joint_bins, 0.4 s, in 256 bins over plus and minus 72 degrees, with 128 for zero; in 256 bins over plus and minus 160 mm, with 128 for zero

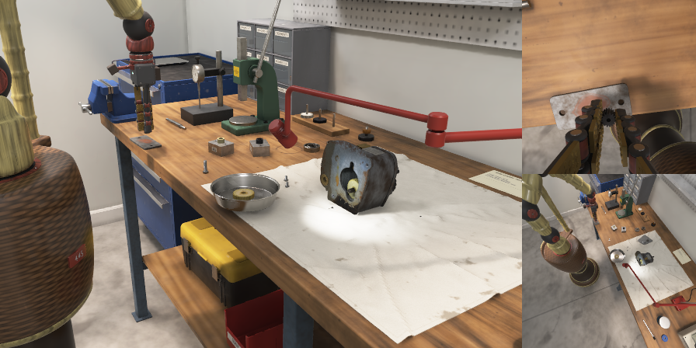R joints -76 1 42 98 0 39 35, 148 466 64, -1 -1 -100, 65 -76 1, 15. Torso joints 250. Camera 811 -800 464, -23 90 -37, 97 25 0

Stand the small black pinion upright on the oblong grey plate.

128 132 131 127 127 122 129 16 128
